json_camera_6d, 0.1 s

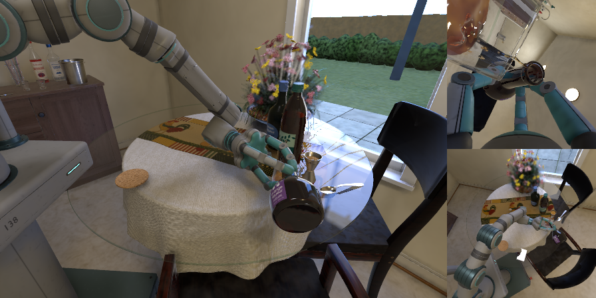R 156 46 556, 63 34 -70, -1 -89 -45, 22, tips 0 -48 178, 3 3 178, -9 2 179. Camera 430, -2 -88 -48
{"arm": {"position": [0.156, 0.046, 0.556], "rotation": [0.778, -0.291, 0.557, -0.012, -0.893, -0.450], "gripper": 0.022, "thumb": [0.000, -0.048, 0.178], "index": [0.003, 0.003, 0.178], "middle": [-0.009, 0.002, 0.179]}}

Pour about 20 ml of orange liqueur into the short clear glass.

{"arm": {"position": [0.156, 0.044, 0.555], "rotation": [0.778, -0.279, 0.563, -0.011, -0.902, -0.431], "gripper": 0.038, "thumb": [0.000, -0.014, 0.165], "index": [-0.032, -0.019, 0.141], "middle": [0.031, -0.017, 0.142]}}
